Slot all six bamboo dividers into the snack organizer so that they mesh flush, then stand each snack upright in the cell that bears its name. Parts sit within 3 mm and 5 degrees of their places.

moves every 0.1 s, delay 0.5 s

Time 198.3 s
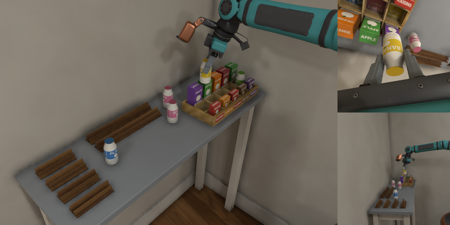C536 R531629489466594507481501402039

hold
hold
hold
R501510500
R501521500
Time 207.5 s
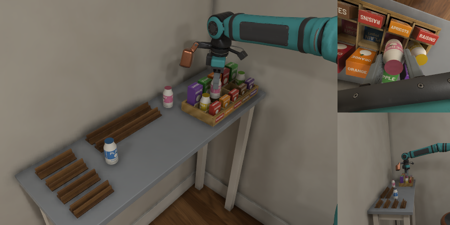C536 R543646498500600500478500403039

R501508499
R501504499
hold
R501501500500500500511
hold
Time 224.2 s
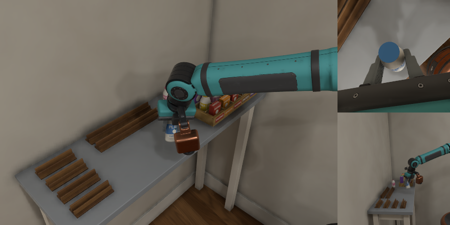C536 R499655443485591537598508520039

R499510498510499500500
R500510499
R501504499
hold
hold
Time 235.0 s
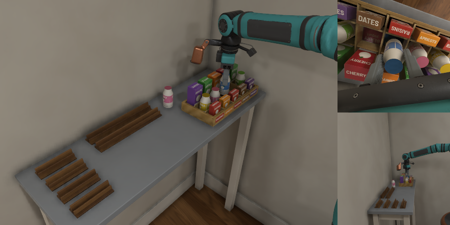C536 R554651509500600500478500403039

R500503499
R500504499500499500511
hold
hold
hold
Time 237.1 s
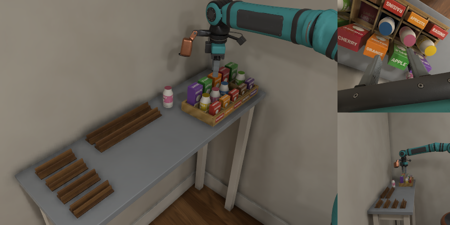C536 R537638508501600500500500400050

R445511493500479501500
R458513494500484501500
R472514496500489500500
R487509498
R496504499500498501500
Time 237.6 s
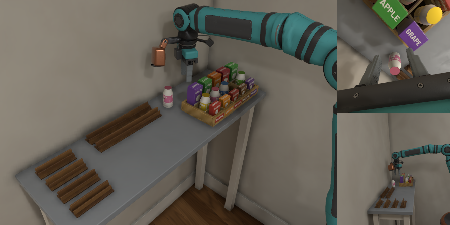C536 R509642504501600500535500406050

hold
R502499500
hold
hold
hold
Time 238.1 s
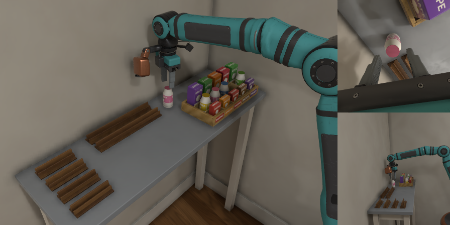C536 R496648502501600501550500413050

hold
R502498500
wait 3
R502515501
R502530501
R502536501
R502529500499500500497
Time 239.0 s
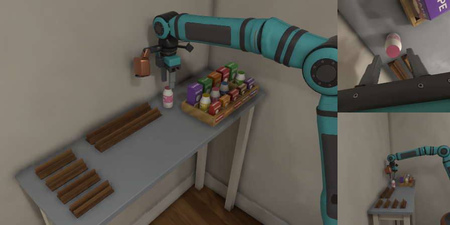C536 R497648503500600500550500413050

R502517500
R501508500500500500497
hold
R501499499500500500497
hold
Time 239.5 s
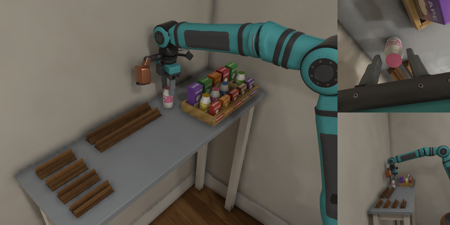C536 R497658503500600500550500413048

R502499500500500500497
hold
R501498500500500500497
hold
R501498499500500500497
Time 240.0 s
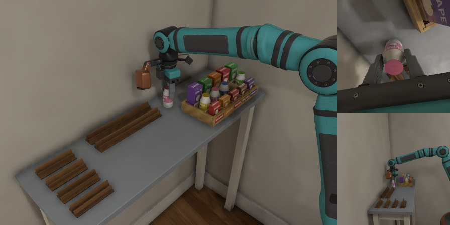C536 R497661503500600500550500413042

hold
hold
hold
R502484500
R503469500500501501500
R507451501500502501500
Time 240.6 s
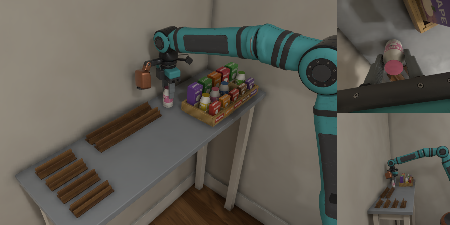C536 R497661503501600500550499413039

R512443502500504500500
R520441505500506500500
R528444507500508500500
R539450509500511500500
R547458511500514500500
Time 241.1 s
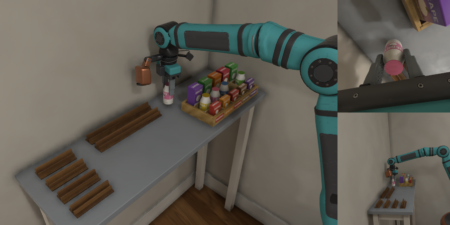C536 R498652503500600500549500413039

R554469513500517500500
R558478514500518500500
R561487515500518499500
R562493515500519499500
R562497515500519499500
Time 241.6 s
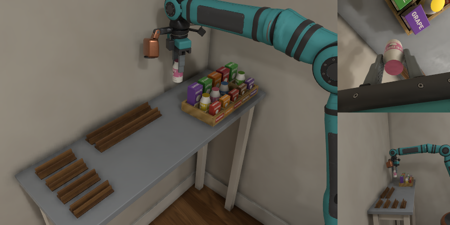C536 R511629507500600500536500407039

R562499515500519500500
R562500515500519500500
R560504514500519499500
R552516512501516499500
R542531509501513499500
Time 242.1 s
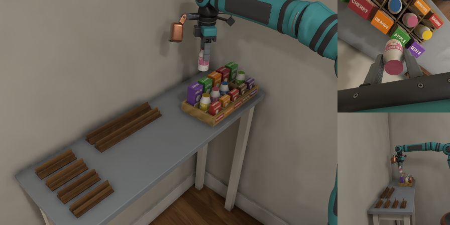C536 R537624514500600499508499400039

R526543506
R513547503500504500500
R504540500
R500530499
R500515498
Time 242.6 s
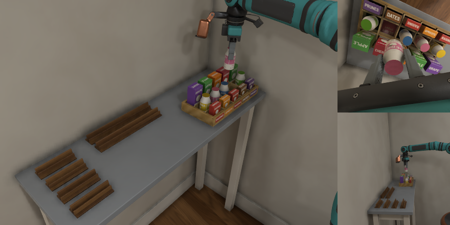C536 R562629520500600499482499402039

R500506499
R500500499
hold
hold
hold
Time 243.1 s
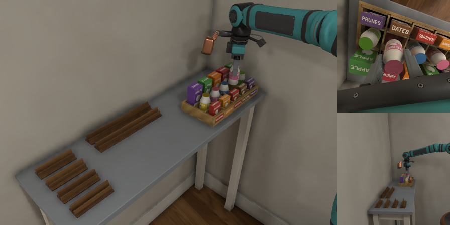C536 R565646521500600499478499402039

R500498499
R499498498
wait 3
R500510500
R501521500
R501529500
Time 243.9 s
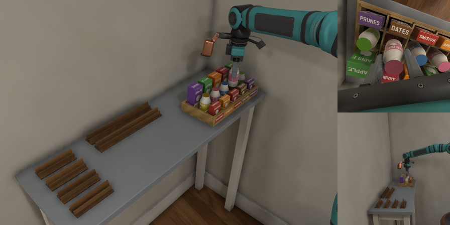C536 R564646521500600499478499402039

R501527499
R500521499
R500514499
R500508499
hold
R500501499
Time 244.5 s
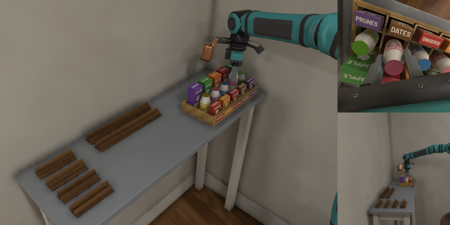C536 R565653521500600499478499402039

R500500499500500499511
hold
R500500499500500500500
hold
R501499499
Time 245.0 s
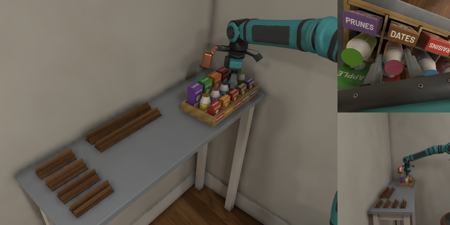C536 R564659521500600499478499402039

hold
hold
R501484499
R502469498
R505452495
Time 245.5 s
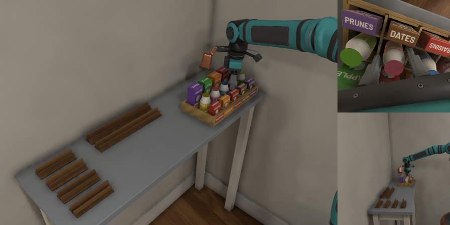C536 R564659521500600499478499402050

R508444491500500500540
R513441486500500500540
R518441482500500500540
R523446478500500500530
R525452477
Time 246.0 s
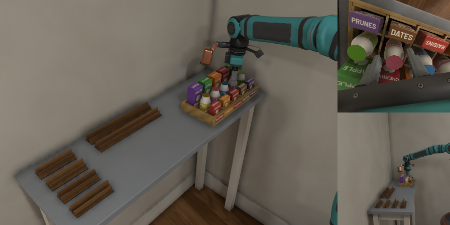C536 R565651520500600499478499402050

R521465480
R516478484
R509490491
hold
hold
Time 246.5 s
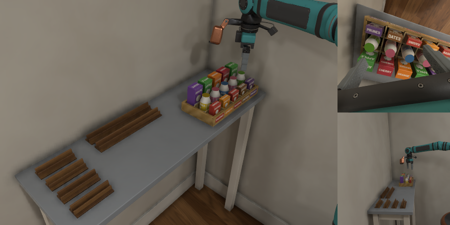C536 R573626513500600500478500402110

R500499499
hold
hold
hold
hold
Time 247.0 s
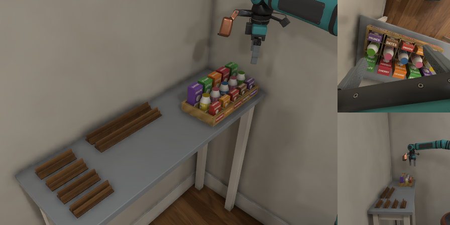C536 R577621509500600499478499402110

hold
hold
hold
hold
hold
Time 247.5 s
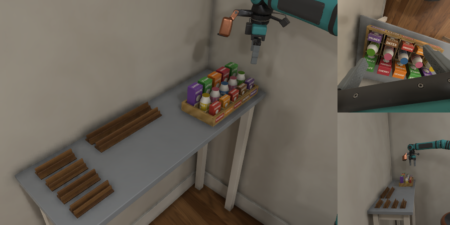C536 R577621509500600499478499402110

hold
hold
hold
hold
hold
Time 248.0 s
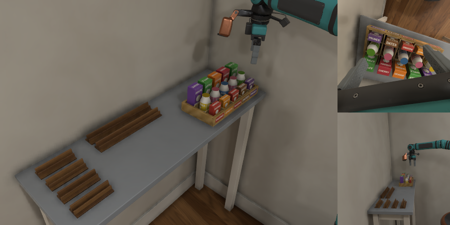C536 R577621509500600499478499402110

done
